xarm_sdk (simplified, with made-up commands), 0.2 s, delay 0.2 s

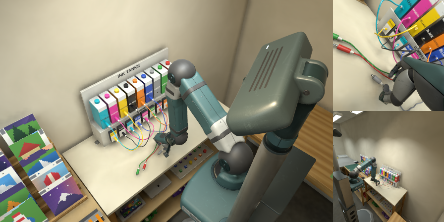R 459 -59 23, 0 -12 -99, 100 -2 0, 14, tips 17 27 107, 17 67 108, 6 44 75. Base. Camera -110 531 1197, 46 -50 -74, -73 -68 1
arm.set_servo_cartesian([458.6, -59.2, 23.4, 179.7, 6.7, 89.1])
arm.set_gripper_position(122)
arm.move_thumb(17.3, 26.8, 106.9)
arm.move_index(17.2, 67.4, 107.6)
arm.move_middle(6.0, 43.7, 74.5)
base.move(0.0, 0.0, 0.0)

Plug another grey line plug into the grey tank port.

arm.set_servo_cartesian([458.6, -57.2, 23.0, 179.0, 1.0, 81.0])
arm.set_gripper_position(120)
arm.move_thumb(17.2, 26.8, 106.8)
arm.move_index(17.4, 67.8, 107.4)
arm.move_middle(6.6, 43.5, 74.3)
base.move(0.2, 0.0, 0.0)
